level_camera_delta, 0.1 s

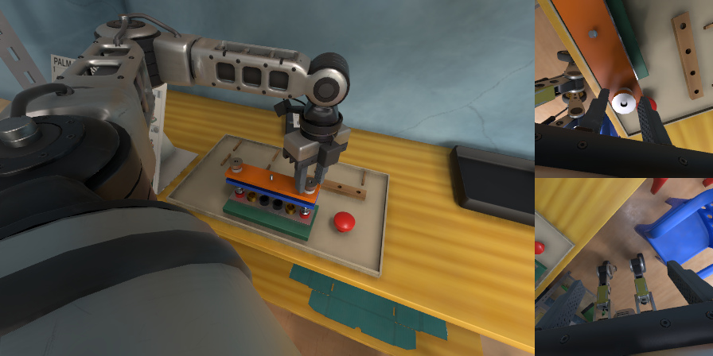R 337 175 57, 0 100 0, 60 0 -80, 110. L 87 357 352, 0 100 0, 86 0 51, 39. Base. Head 53 45. Camera 507, 0 70 71, 100 0 0

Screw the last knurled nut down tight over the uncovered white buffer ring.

R500500500 L501500500500453500479 B500500500
